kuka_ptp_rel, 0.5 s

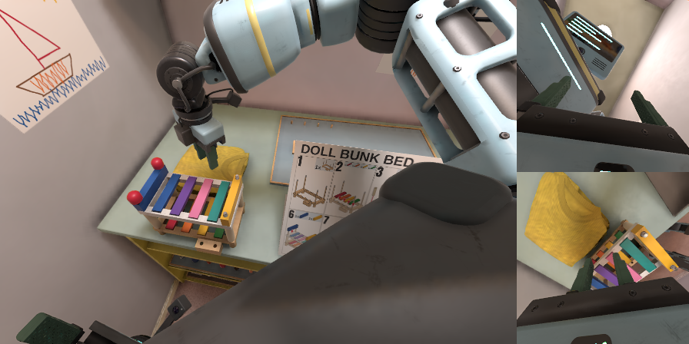R joints 138 20 -123 92 -65 68 135, 519 -106 192, 0 0 -100, -97 -25 -1, 36. L joints 0 6 -28 125 164 -72 26, 225 92 306, 0 -20 98, 77 63 13, 110. Torso joints 443. Base. Head -30 50. Camera 159 -39 552, 56 -32 -76, -50 -87 0

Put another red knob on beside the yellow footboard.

R: PTP_REL {A1 -1.31, A2 14.32, A3 -1.67, A4 2.98, A5 -5.93, A6 1.45, A7 -8.88}
L: PTP_REL {A1 0.06, A2 0.03, A3 0.06, A4 0.20, A5 0.04, A6 0.11, A7 0.07}
SET_torso({t1 -0.8})
